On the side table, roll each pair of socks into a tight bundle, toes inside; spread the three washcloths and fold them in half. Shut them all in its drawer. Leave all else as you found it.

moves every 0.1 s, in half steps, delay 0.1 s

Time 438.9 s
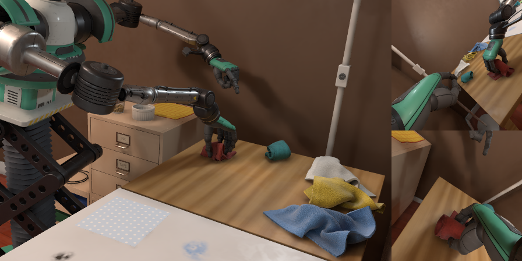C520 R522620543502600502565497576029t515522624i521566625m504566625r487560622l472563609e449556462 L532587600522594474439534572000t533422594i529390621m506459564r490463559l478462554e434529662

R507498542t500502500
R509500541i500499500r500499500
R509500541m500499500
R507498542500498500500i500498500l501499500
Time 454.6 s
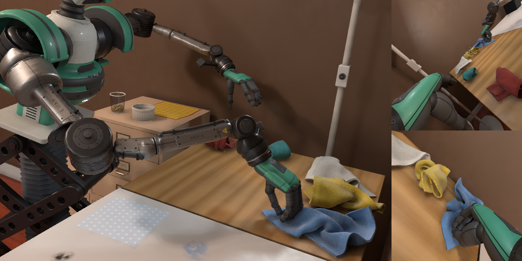C520 R556622456503600499593497463000t516546621i521557624m504560624r487558622l472560609e450583444 L545596596522594474439534572096t515513623i521395624m504394625r487393621l473399604e448537658

Rm500497499r500499500
Rl500499500
Rt501508497i499493498m500498500r500499500
hold
Rm500498500r500499500l500499500
Rt502509496i500492497r500498500l500498500
hold
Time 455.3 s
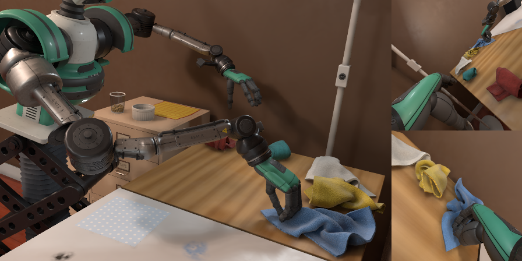C520 R556622456503600499593497463000t515549620i521557624m504556623r487556622l473558609e450583444 L545596596522594474439534572096t515513623i521395624m504394625r487393621l473399604e448537658

hold
R498490500
R498478500m500498499
R498468500
R496466503
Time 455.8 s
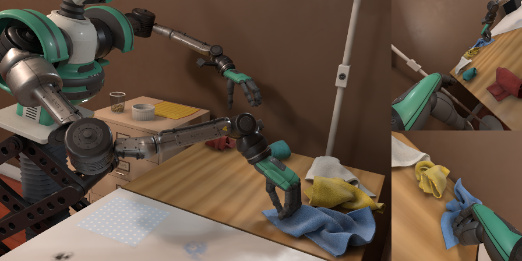C520 R555619456503600499593497462000t515549620i522557624m504556623r487555622l473557609e450582443 L546596596522594474439534572096t515513623i521395624m504394625r487393621l473399604e448537658

R496466503t500493504i499499501m500499502r500495500l500495500
R496470501
R498480500t500495503i500498501m500498502r500497500l500497500
Rt500499501i500496500m500496500
